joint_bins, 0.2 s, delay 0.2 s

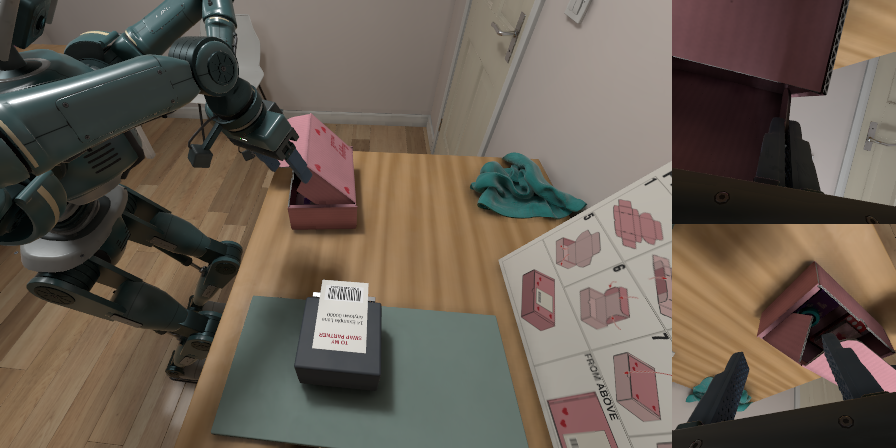R joints 134 40 -117 102 -66 65 2, 497 -137 198, 34 22 -91, -78 61 -14, 67. L joints 123 22 -134 128 -154 78 130, 515 101 107, 94 0 -34, -1 100 -1, 2. Torso joints 309. Base. Camera 578 -577 539, 0 67 -74, 100 -2 -2

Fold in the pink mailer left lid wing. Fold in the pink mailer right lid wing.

115 101 135 91 142 159 87 177 128 128 128 128 128 128 128 1 128 128 128 128
